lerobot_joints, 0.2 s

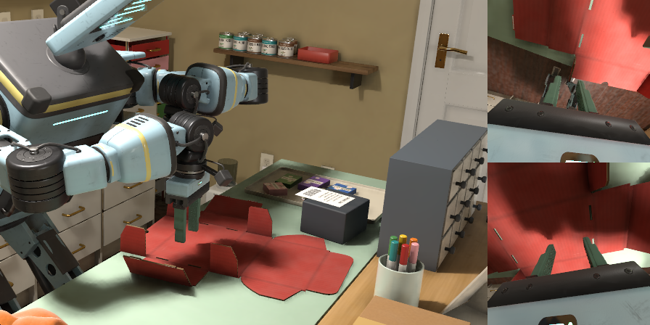R joints 119 19 -80 94 86 -99 63, 519 -51 49, 1 0 -100, 20 -98 0, 54. L joints 129 30 -83 124 99 -95 106, 389 87 87, 0 0 -100, 20 -98 0, 30. Torso joints 297. Base. Camera 1267 -1124 622, -48 82 -31, 85 52 6
{"right_j1.pos": 119.4, "right_j2.pos": 19.4, "right_j3.pos": -79.6, "right_j4.pos": 94.4, "right_j5.pos": 85.6, "right_j6.pos": -99.1, "right_j7.pos": 62.6, "right_grip.pos": 49, "left_j1.pos": 129.3, "left_j2.pos": 30.1, "left_j3.pos": -83.2, "left_j4.pos": 123.9, "left_j5.pos": 99.1, "left_j6.pos": -95.5, "left_j7.pos": 105.9, "left_grip.pos": 27, "t1.pos": 297.2, "forward.pos": 0.0, "left.pos": 0.0, "turn_left.pos": 0.0}

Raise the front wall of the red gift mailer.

{"right_j1.pos": 117.1, "right_j2.pos": 19.8, "right_j3.pos": -80.7, "right_j4.pos": 94.6, "right_j5.pos": 83.4, "right_j6.pos": -97.4, "right_j7.pos": 62.2, "right_grip.pos": 49, "left_j1.pos": 127.6, "left_j2.pos": 29.8, "left_j3.pos": -84.4, "left_j4.pos": 124.0, "left_j5.pos": 97.1, "left_j6.pos": -94.5, "left_j7.pos": 106.1, "left_grip.pos": 27, "t1.pos": 297.1, "forward.pos": 0.1, "left.pos": 0.0, "turn_left.pos": 0.0}
